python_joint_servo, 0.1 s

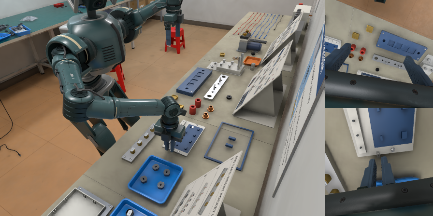R joints 87 46 -105 92 -92 74 -42, 489 -245 30, -1 0 -100, 100 -3 -1, 12. L joints 118 48 -85 117 119 -103 74, 344 172 321, 0 0 -100, 0 100 0, 110. Torso joints 368. Base. Camera 740 -846 725, -33 73 -60, 92 40 -3
right.servo_j([1.517, 0.806, -1.825, 1.602, -1.609, 1.285, -0.733])
right.gripper.move(0.012)
left.servo_j([2.065, 0.834, -1.490, 2.042, 2.082, -1.803, 1.285])
left.gripper.move(0.110)
torso.move(0.368)
base.move(0.000, 0.000, 0.000)

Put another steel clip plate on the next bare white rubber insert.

right.servo_j([1.509, 0.807, -1.823, 1.598, -1.612, 1.280, -0.626])
left.servo_j([2.067, 0.833, -1.489, 2.040, 2.083, -1.804, 1.285])
